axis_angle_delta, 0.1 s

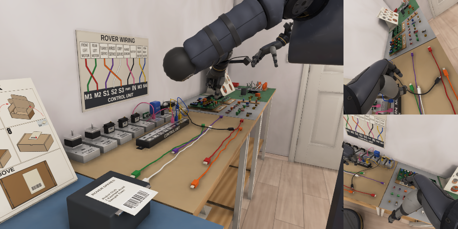R 466 -276 289, -13 31 -94, 92 39 0, 96, tips 15 -12 123, 21 106 124, 4 106 125, -13 107 122, -28 104 102. L 441 87 156, 9 6 -99, -76 64 -3, 15, tips 14 -26 124, 15 -69 126, 6 -43 74, -10 -40 66, -21 -39 59. Base. Camera -299 825 335, 80 -54 -25, -55 -83 2

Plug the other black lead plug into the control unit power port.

right position: 0.0 0.0 0.0
left position: -3.9 -2.8 -4.3; rotation: -0.61 0.54 0.58 13.7; gripper: 1.6; thumb: 0.0 0.0 0.0; index: 0.0 0.0 -0.1; middle: 0.0 0.0 0.0; ring: 0.0 0.0 0.0; little: -0.1 0.0 -0.1
base: 0.0 0.0 0.0
